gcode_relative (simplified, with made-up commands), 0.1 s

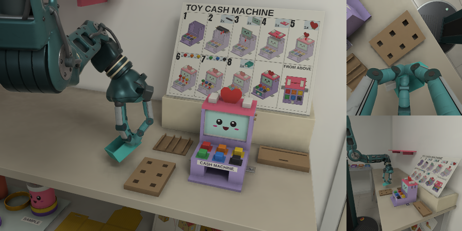R 316 175 80, -2 -21 -98, -89 44 -7, 0, tips 0 -7 152, 5 3 151, -9 5 152. Base. Camera 31 -450 456, 49 77 -42, 85 -52 3

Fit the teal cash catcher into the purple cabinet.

G91 G1 X2.5 Y-9.7 Z0.9 A1.9 B-1.9 C-6.5 S18.3
